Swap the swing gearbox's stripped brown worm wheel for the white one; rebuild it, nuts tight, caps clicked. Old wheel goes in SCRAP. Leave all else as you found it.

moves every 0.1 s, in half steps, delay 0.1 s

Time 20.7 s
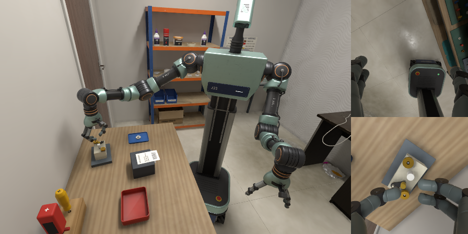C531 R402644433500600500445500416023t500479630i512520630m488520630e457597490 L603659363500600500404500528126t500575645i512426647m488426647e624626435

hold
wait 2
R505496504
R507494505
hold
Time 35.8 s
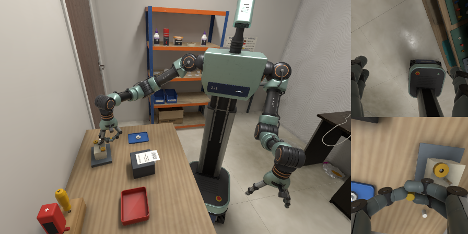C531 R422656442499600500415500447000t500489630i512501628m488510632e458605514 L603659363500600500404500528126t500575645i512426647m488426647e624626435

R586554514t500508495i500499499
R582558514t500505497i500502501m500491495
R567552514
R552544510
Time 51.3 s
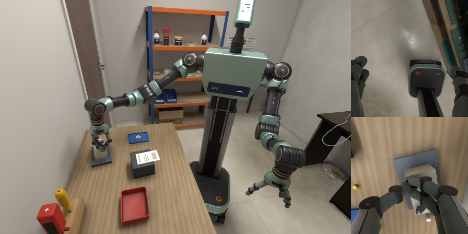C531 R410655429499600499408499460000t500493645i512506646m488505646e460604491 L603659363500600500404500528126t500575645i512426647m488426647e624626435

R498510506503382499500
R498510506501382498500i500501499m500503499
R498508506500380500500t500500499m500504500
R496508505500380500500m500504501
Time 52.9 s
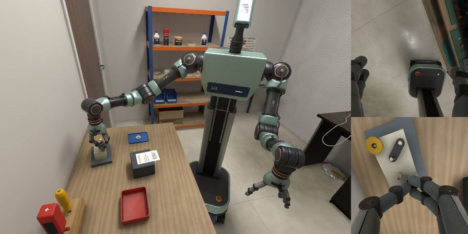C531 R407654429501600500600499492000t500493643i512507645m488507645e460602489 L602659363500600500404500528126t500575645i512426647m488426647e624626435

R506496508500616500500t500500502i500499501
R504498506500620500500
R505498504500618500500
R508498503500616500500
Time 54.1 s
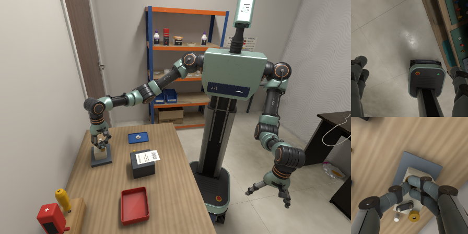C531 R409654430500600500428500430000t500493645i512506646m488506645e460603491 L603659363500600500404500528126t500575645i512426647m488426647e624626435

hold
R504498501500546500500
R504498499500594500500
R505498498500616500500
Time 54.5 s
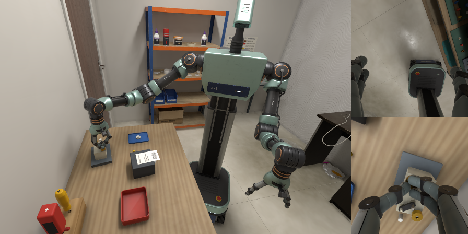C531 R409654430500600500414500449000t500493645i512506646m488506645e460604491 L603659363500600500404500528126t500575645i512426647m488426647e624626435

R503496497500614500500
R503496497500618500500
R501496496500620500500
R501498498500620500500
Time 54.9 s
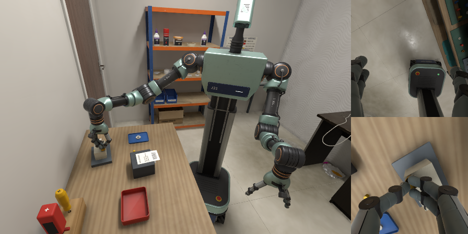C531 R409654429501600500404501529000t500493645i512506646m488506645e460603489 L603659363500600500404500528126t500575645i512426647m488426647e624626435

R501498498499622502500
R500498500499624502500
R498496499500622500500
R497496501500624500500
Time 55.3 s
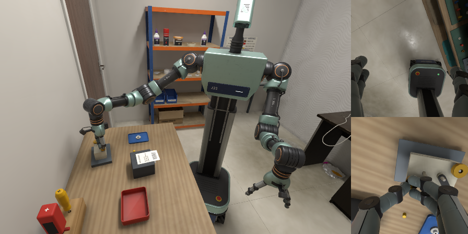C531 R409654428500600500461500592000t500493645i512506646m488506645e461603489 L603659363500600500404500528126t500575645i512426647m488426647e624626435

R497498501500622500500
R502506501500556500500
R506512500500460500500
R508512503500400500500
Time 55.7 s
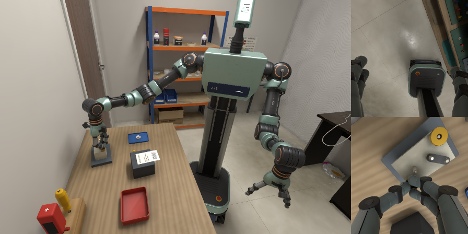C531 R408655428500600500515500599000t500493645i512506645m488506645e461603488 L603659363500600500404500528126t500575645i512426647m488426647e624626435

R508508503500382500500i500501500
R508508503500376500500i500502501m500502502
R508508503500376500500i500503502
R507508505501376498500m500504503
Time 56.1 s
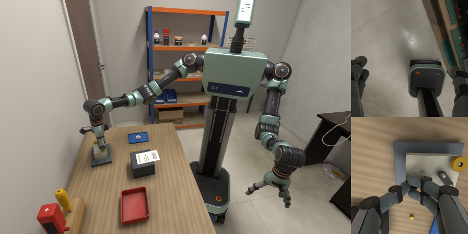C531 R409655428499600500437500578000t500493645i512506645m488505645e461604489 L603659363500600500404500528126t500575645i512426647m488426647e624626435

R506508506501378498500i500503503m500506504
R504508508500382500500i500502503m500508504
R504510508500380500500
R502510507503380499500
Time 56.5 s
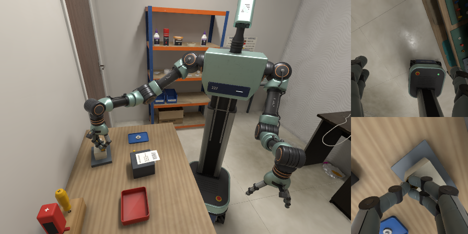C531 R410655429499600499400499503000t500492645i512506646m488505646e461604490 L603659363500600500404500528126t500575645i512426647m488426647e624626435

R500510506503380499500
R500512506501382498500
R500512506501382498500
R498512506500382500500
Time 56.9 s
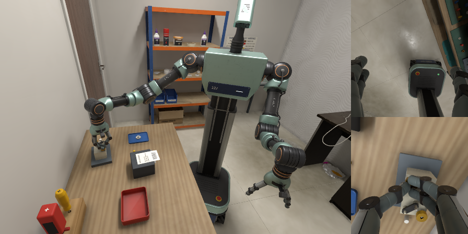C531 R409655430500600500432499427000t500493645i512506646m488505646e460604491 L603659363500600500404500528126t500575645i512426647m488426647e624626435

R498512506500380500500
R496512505502378501500
R497512503502380501500
R497512501502382501500
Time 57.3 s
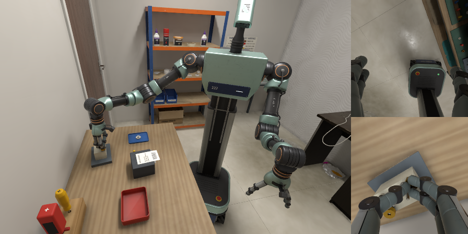C531 R408654430500600499510499400000t500493645i512505646m488505646e460603491 L603659363500600500404500528126t500575645i512426647m488426647e624626435

R496512501503380499500m500502499
R496512501502380501500m500503499
R496512499500380500500m500505499
R498510499500380500500t500501499m500501499
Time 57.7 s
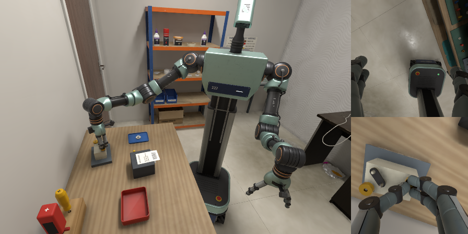C531 R408654430500600500581500441000t500492645i512505646m488507645e460603489 L603659363500600500404500528126t500575645i512426647m488426647e624626435

R499504497500380500500t500502499m500499500
R499496497499382502500
R500492500499446502500t500500501m500498501
R501494504500538500500t500499500i500501500
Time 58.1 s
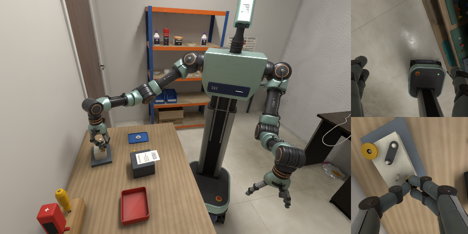C531 R407654429500600500598500518000t500494644i512508648m488507645e460602488 L603659363500600500404500528126t500575645i512426647m488426647e624626435

R502496507500598500500t500499500m500499500
R504496508500616500500
R506496506500616500500
R507496505500616500500
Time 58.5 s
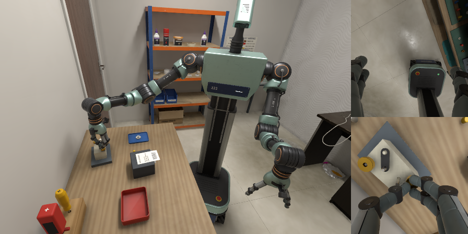C531 R407654430500600500588500452000t500493644i512508647m488506645e460602490 L603659363500600500404500528126t500575645i512426647m488426647e624626435

R507496505500616500500
R507496505500618500500
R507498505500616500500
R508498503500618500500
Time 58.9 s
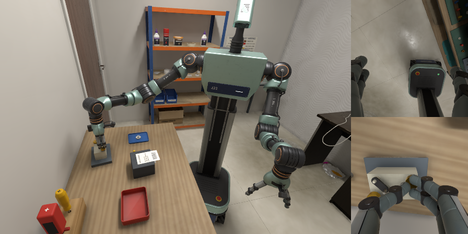C531 R408654430500600500522500403000t500493644i512508647m488506645e460603491 L603659363500600500404500528126t500575645i512426647m488426647e624626435

R508496501500616500500
R507496498500618500500
R507498498500606500500
R504498499500566500500
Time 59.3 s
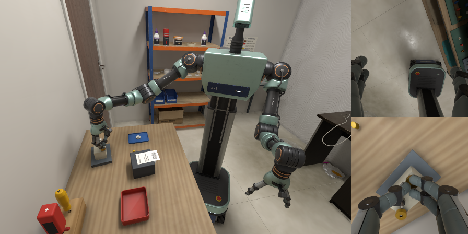C531 R409654430500600500442500418000t500493644i512508647m488506645e460603491 L603659363500600500404500528126t500575645i512426647m488426647e624626435

hold
R503496503500504500500
hold
hold
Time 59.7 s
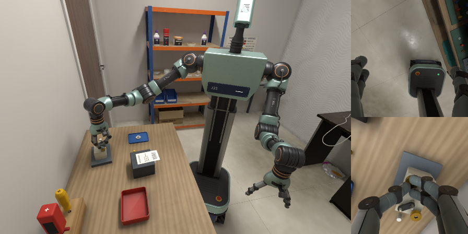C531 R409654430500600500428501431000t500493644i512508647m488506645e460603491 L603659363500600500404500528126t500575645i512426647m488426647e624626435

R503498499499546502500
R503498497500594500500
R505498498500614500500
R505496498500618500500
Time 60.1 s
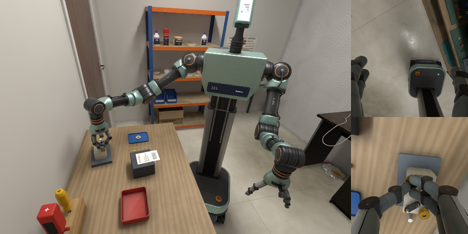C531 R409654430500600500406501467000t500493644i512508647m488506645e460603490 L603659363500600500404500528126t500575645i512426647m488426647e624626435

R503496497499618502500
R501496496500618500500
R501498498500620500500
R501498498500622500500
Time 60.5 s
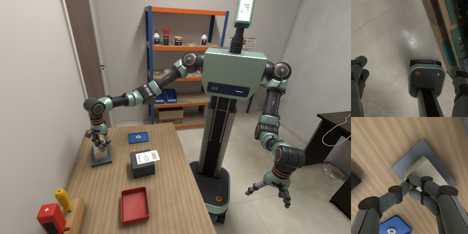C531 R409654429501600500413500548000t500493644i512508647m488506645e461603489 L603659363500600500404500528126t500575645i512426647m488426647e624626435

R498498499499624502500
R498496499499626502500
R497496501500624500500
R499498502500618500500
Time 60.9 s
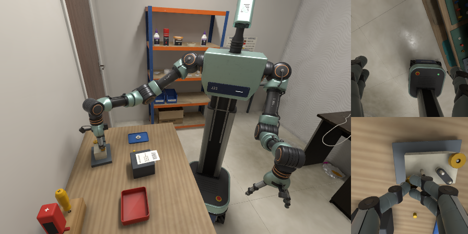C531 R408654428500600500483500599000t500493644i512508647m488506645e461603488 L603659363500600500404500528126t500575645i512426647m488426647e624626435

R502504501500554500500
R506512502500462500500
R508512503500400500500
R508512503500378500500
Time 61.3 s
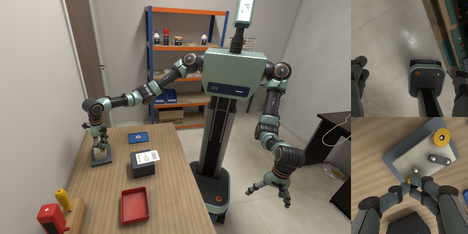C531 R408654428500600500498500600000t500493644i512508646m488506645e461603488 L603659363500600500404500528126t500575645i512426647m488426647e624626435

R506512500500376500500
R508510501501372498500
R508510503501374498500t500500501
R507510505501378498500
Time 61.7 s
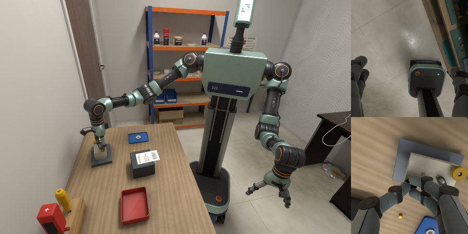C531 R409654429499600500422499563000t500493644i512508646m488506645e461604489 L603659363500600500404500528126t500575645i512426647m488426647e624626435

R506510506501378498500
R504510506501380498500t500499501
R504512506501380498500t500498501
R502512507501378498500t500497501
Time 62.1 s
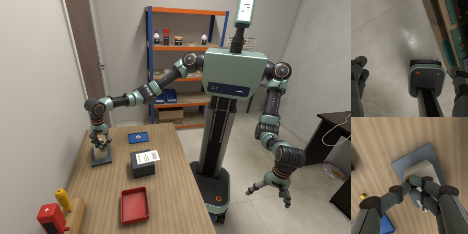C531 R409654429499600500402499482000t500493645i512508646m488506645e460604490 L603659363500600500404500528126t500575645i512426647m488426647e624626435

R502512507501380498500i500501500
R500512506503378499500t500496501
R500510506503380499500
R498510506502378501500
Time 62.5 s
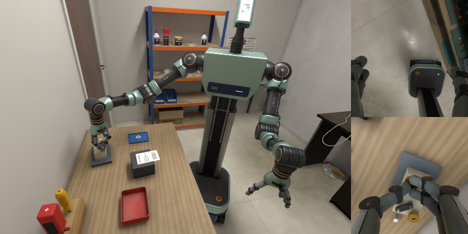C531 R409654430500600500449499414000t500493644i512508646m488506645e460603490 L603659363500600500404500528126t500575645i512426647m488426647e624626435

R498510506500380500500
R499510504500380500500t500500501
R497510503502380501500i500501500
R497510501502382501500t500499502
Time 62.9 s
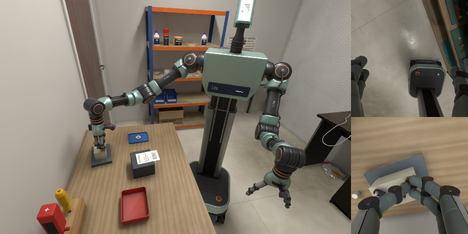C531 R408654430500600499530499405000t500493644i512508646m488506645e460603490 L603659363500600500404500528126t500575645i512426647m488426647e624626435

R497510501502380501500t500498503
R498510499500380500500t500497503
R499510497500380500500t500494503
R501504496501380498500t500492503
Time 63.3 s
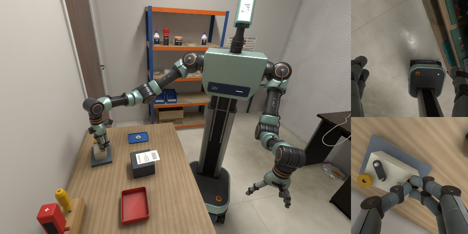C531 R407654430500600500592500460000t500495645i512509645m488507645e460603489 L603659363500600500404500528126t500575645i512426647m488426647e624626435

R501496496501384498500t500489503
R501492498500446500500t500488503
R501492503499538502500t500496500
R504494508500598500500t500504498
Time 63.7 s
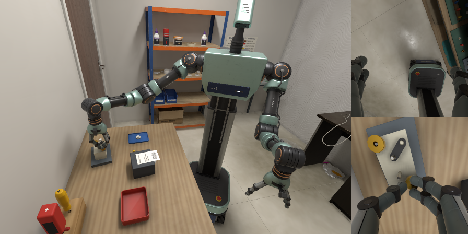C531 R407654429500600500599500512006t500485647i512509645m488506645e460602489 L603659363500600500404500528126t500575645i512426647m488426647e624626435

R505494510500616500500t500507498
R506496508500620500500t500507498
R504496506500618500500t500505498
R505498504500620500500t500502499
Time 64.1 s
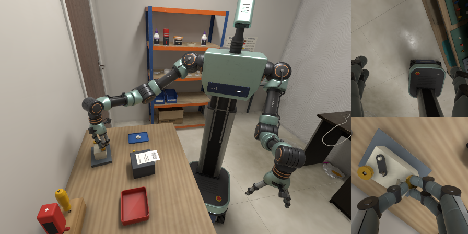C531 R407653430500600500576500435000t500492645i512509645m488506645e460603490 L603659363500600500404500528126t500575645i512426647m488426647e624626435

R507498505500618500500
R509498503500616500500
R508496503500618500500
R508496501500616500500
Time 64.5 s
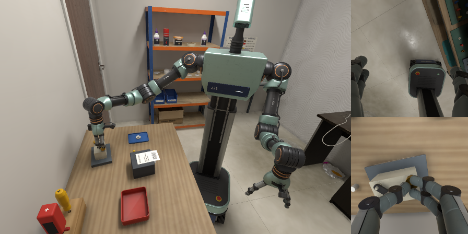C531 R408654430500600500502500400000t500493644i512509645m488506645e460603491 L603659363500600500404500528126t500575645i512426647m488426647e624626435

R506498500500618500500
R507498498498606499500
R504496499498568499500
hold
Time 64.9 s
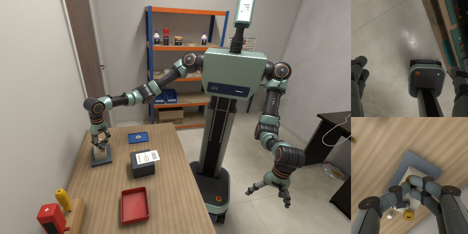C531 R409654430500600500431500428000t500493644i512509645m488506645e460603491 L603659363500600500404500528126t500575645i512426647m488426647e624626435

hold
R504498501500508500500
R504498499500546500500
R504498499500590500500
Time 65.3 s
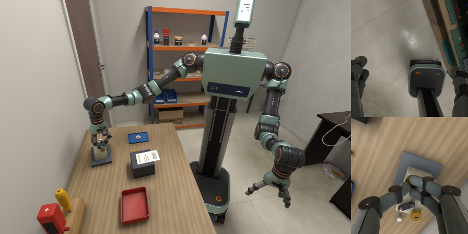C531 R409654430501600500424500435000t500493644i512509645m488506645e460603491 L603659363500600500404500528126t500575645i512426647m488426647e624626435

R505496498502612501500
R503496497502618501500
R503496497500618500500
R501498498499618502500
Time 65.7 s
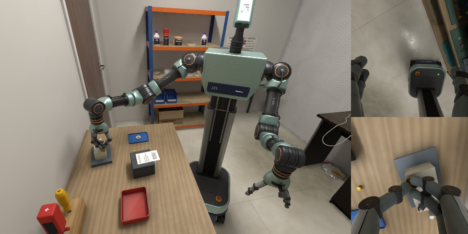C531 R409653429500600500400500509000t500493644i512509645m488506645e460603490 L603659363500600500404500528126t500575645i512426647m488426647e624626435

R501498498499620502500
R501498498500624500500
R501496498500624500500
R498496499500624500500
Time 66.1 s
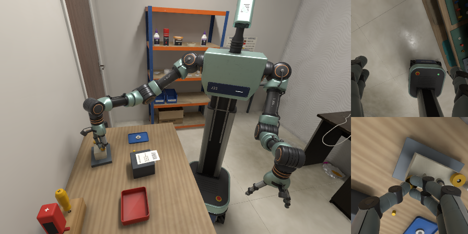C531 R409654428500600500442500581000t500493644i512509645m488506645e461603489 L603659363500600500404500528126t500575645i512426647m488426647e624626435

R497498501500624500500
R497500501500620500500
R502504501500552500500
R506512502500464500500
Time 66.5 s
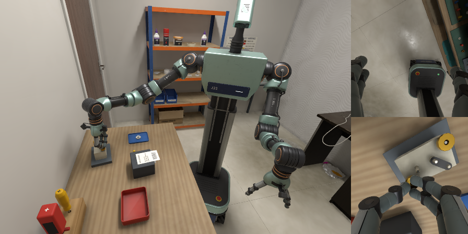C531 R408654428500600500522500598000t500493644i512509645m488506645e461602488 L603659363500600500404500528126t500575645i512426647m488426647e624626435

R508512503499400502500
R508508503499382502500
R508508503500376500500i500501500m500502502
R507508505501374498500m500504503
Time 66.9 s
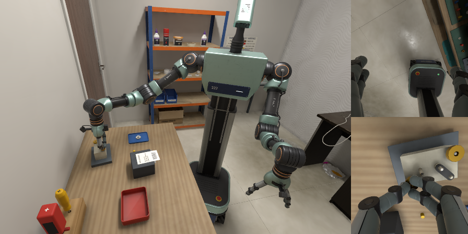C531 R409655428499600500457500590000t500492644i512508645m488505644e461603489 L603659363500600500404500528126t500575645i512426647m488426647e624626435

R507508505501374498500t500501501m500505504
R506508506500378500500m500507504
R504508508500380500500t500501501i500500499m500510504
R501508509500378500500
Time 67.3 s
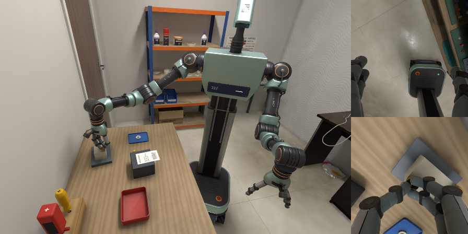C531 R410655429500600500403500524000t500493645i512509645m488504645e461604490 L603659363500600500404500528126t500575645i512426647m488426647e624626435

R499508508500380500500t500499499m500504501
R497508508500382500500t500497499m500505501
R497508508500380500500t500496499m500507502
R497506508502382501500m500510504
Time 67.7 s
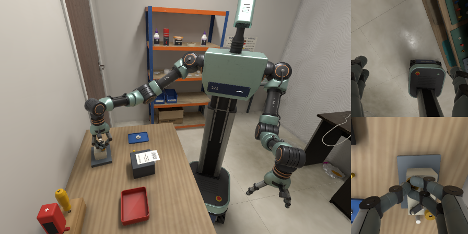C531 R410655430500600500418500442000t500493644i512509644m488504644e460604491 L603659363500600500404500528126t500575645i512426647m488426647e624626435

R496506505502382501500t500497501m500511505
R496506505500380500500t500499502
R495506502500380500500
R495506502500380500500t500504500m500504503
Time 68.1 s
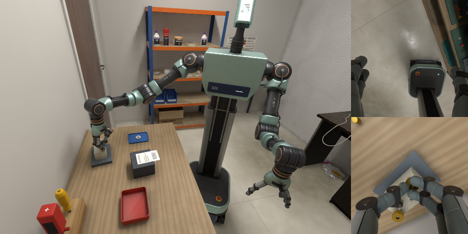C531 R409655431500600500489500401000t500490645i512509643m488504644e460603491 L603659363500600500404500528126t500575645i512426647m488426647e624626435

R496506501500382500500t500506500
R496506499500380500500t500507499m500505504
R497506497500382500500m500506504
R498506495500382500500t500505497i500500499m500508504
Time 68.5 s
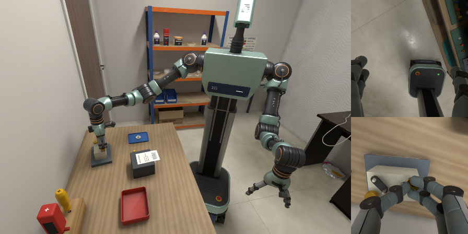C531 R408655431500600500567500426000t500494645i512509643m488504644e460603490 L603659363500600500404500528126t500575645i512426647m488426647e624626435

R500506494500380500500m500510504
R503500492500380500500
R505492493500382500500t500497500m500504502
R505488498500446500500m500505503
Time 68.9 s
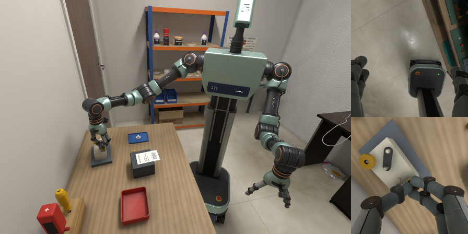C531 R407654429500600500600500501000t500495644i512509643m488506645e460602489 L603659363500600500404500528126t500575645i512426647m488426647e624626435

R505490504500536500500t500497501m500504502
R504494508500596500500m500499500
R504496508500612500500m500498499
R504496508500614500500m500497498
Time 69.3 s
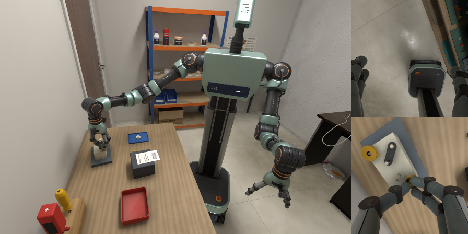C531 R407653429500600500596500474000t500492645i512509643m488509647e460602489 L603659363500600500404500528126t500575645i512426647m488426647e624626435

R504496506500616500500t500501500
R507498505500616500500
R507498505500614500500
R507496505500616500500
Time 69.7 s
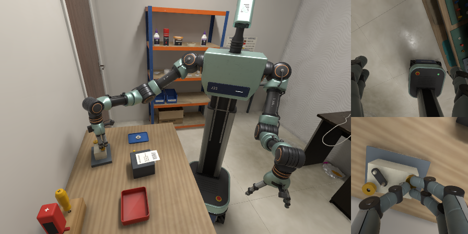C531 R408653430500600500545500411000t500493645i512509643m488506645e460603491 L603659363500600500404500528126t500575645i512426647m488426647e624626435

R508496503500614500500
R508498501498614499500
R507498498498614499500
R506496500500604500500
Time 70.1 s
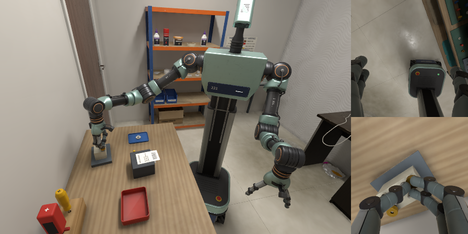C531 R409653430500600500465500406000t500493645i512509643m488506645e460603491 L603659363500600500404500528126t500575645i512426647m488426647e624626435

R506496500500564500500
R504498501
hold
R501498503500500500500
